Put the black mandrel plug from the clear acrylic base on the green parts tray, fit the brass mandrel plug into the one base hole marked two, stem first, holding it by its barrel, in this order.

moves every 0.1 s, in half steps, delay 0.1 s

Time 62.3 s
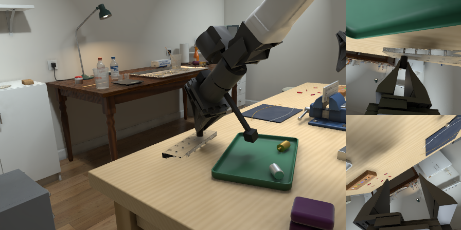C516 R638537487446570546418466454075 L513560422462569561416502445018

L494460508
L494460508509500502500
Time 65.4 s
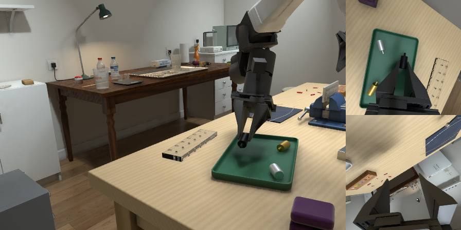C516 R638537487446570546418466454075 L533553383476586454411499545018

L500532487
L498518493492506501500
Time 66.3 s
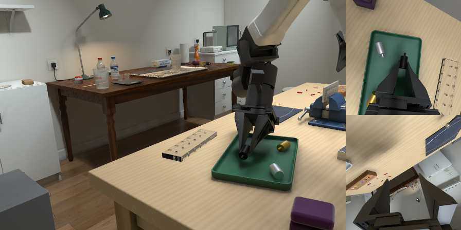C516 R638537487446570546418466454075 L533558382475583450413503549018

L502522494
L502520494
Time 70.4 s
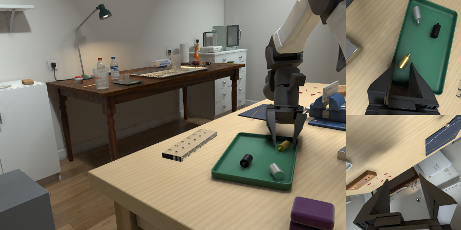C516 R638537487446570546418466454075 L558562397483583446406503535037

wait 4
L501508498497498500464
hold
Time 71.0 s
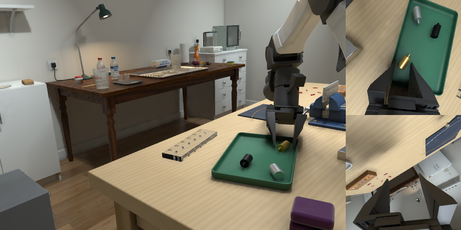C516 R638537487446570546418466454075 L558562397483583446406503535037

L500508497
hold
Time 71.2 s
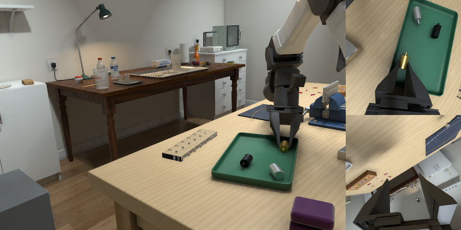C516 R638537487446570546418466454075 L558562396483582446406503535017

L501508498498498499500
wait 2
L500488500500498500500
L499470502503496500500
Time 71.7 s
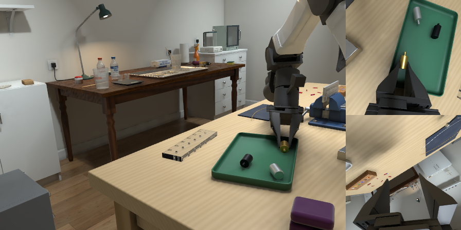C516 R638537487446570546418466454075 L558562396483582446406503535017

L495456506510492500500
L489448514520484500500
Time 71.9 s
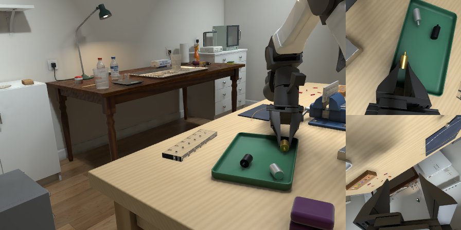C516 R638537487446570546418466454075 L558561396483582445406503534017

L480450525533476503500
L471458533542468505500
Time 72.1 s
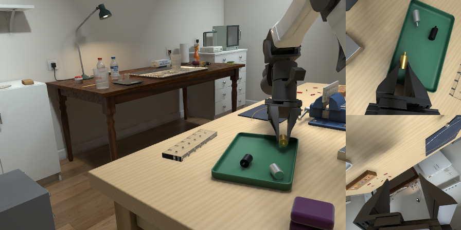C516 R638537487446570546418466454075 L557558398485585450405501530017

L460472537548460507500
L451484540553454506500
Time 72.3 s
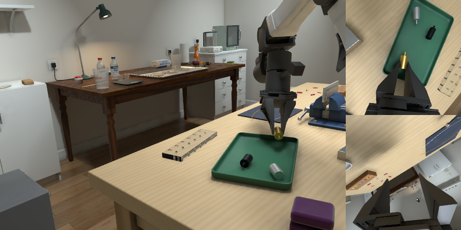C516 R638537487446570546418466454075 L554555400488590459402497521017

L442486548558450507500
L434486552561450507500
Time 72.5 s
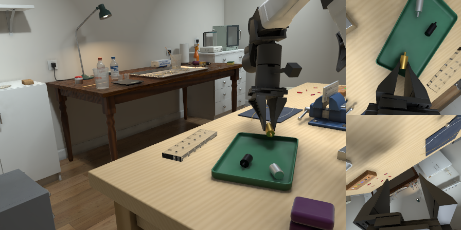C516 R638537487446570546418466454075 L550555404491596472400493506017

L425482553561450510500
L416480551561452510500
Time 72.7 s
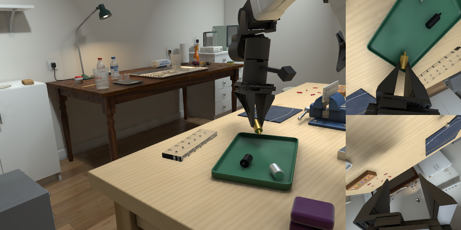C516 R638537487446570546418466454075 L542554410492599492401491486017

L409476551563452511500
L404472547563452511500
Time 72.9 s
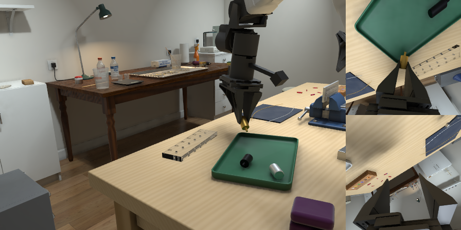C516 R638537487446570546418466454075 L537553414490599505404491474017

L402472540560456514500
L404476534557460515500
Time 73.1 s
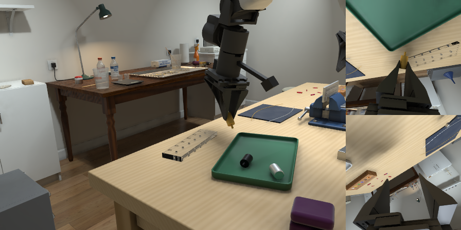C516 R638537487446570546418466454075 L529552418485597520409494460017

L417486524546468513500
L435498518537476508500
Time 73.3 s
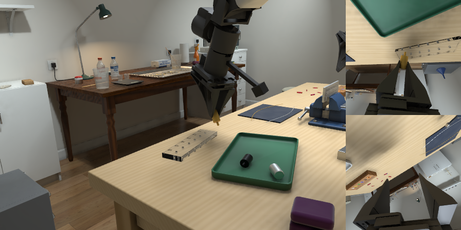C516 R638537487446570546418466454075 L521550421478592533414497449017

L457516509525484507500
L472530503518488504500
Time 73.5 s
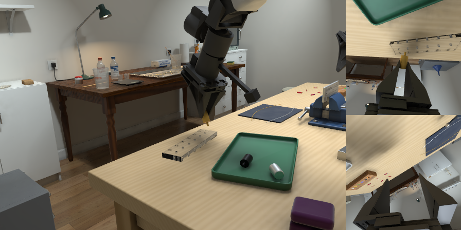C516 R638537487446570546418466454075 L516551422473588539417500443017

L486524502
L492508504
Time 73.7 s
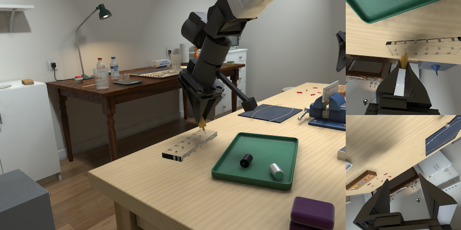C516 R638537487446570546418466454075 L514555421471587541419501441017

hold
hold
